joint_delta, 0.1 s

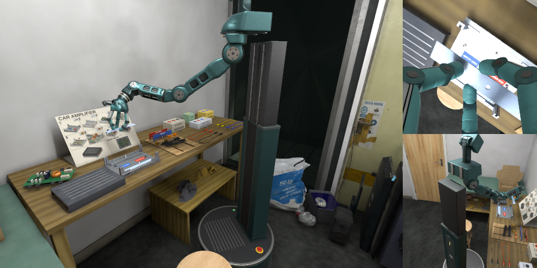R joints 23 47 56 49 -71 120, 690 -130 1049, 26 18 -95, -79 -53 -31, 25, tips 0 -18 151, 19 11 152, -20 12 152. Torso joints 792. Base. Camera 551 1041 1422, -26 -90 -35, -96 28 0

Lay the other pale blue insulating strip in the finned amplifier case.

R500501502499498503485t500500500i495497498m505497498 T492 B500500500
